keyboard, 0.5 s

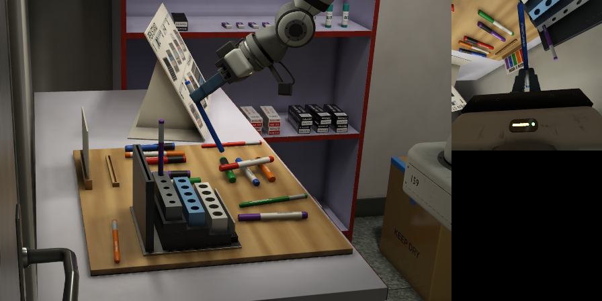R -34 400 1335, -76 65 7, -25 -19 -95, 9. Base. Camera 630, 2 36 93, 100 -4 0

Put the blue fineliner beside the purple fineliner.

> a22 r18 s55 i6 q13 j15 x9
